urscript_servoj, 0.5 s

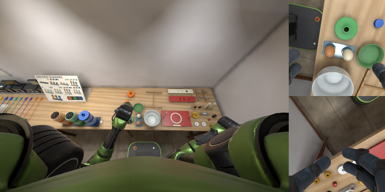R joints 59 -14 125 -34 -88 -126, 193 -522 208, 1 1 -100, 48 88 1, 16, tips 0 -17 145, 12 16 147, -12 16 147. L joints -28 -20 134 -22 -80 -148, 357 114 238, 0 0 -100, 99 10 0, 103, tips 0 61 146, 12 -60 146, -12 -59 147. Torso joints 829. Base. Camera 99 -7 968, 51 0 -86, 0 -100 0
servoj([1.0214, -0.2510, 2.1846, -0.5851, -1.5446, -2.1933]) # right
rq_move(222) # right
set_thumb([0.000, -0.017, 0.145]) # right
set_index([0.012, 0.016, 0.147]) # right
set_middle([-0.012, 0.016, 0.147]) # right
servoj([-0.4931, -0.3566, 2.3460, -0.3763, -1.3914, -2.5917]) # left
rq_move(47) # left
set_thumb([0.000, 0.061, 0.146]) # left
set_index([0.012, -0.060, 0.146]) # left
set_middle([-0.012, -0.059, 0.147]) # left
set_torso([0.829])
set_base([0.000, 0.000, 0.0000])

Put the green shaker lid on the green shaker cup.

servoj([1.0194, -0.2528, 2.1864, -0.5866, -1.5449, -2.1917]) # right
set_thumb([0.000, -0.018, 0.146]) # right
servoj([-0.4899, -0.3577, 2.3465, -0.3736, -1.3894, -2.5938]) # left
rq_move(46) # left
set_thumb([0.000, 0.060, 0.145]) # left
set_index([0.012, -0.060, 0.147]) # left
set_base([-0.001, -0.023, -0.0006])
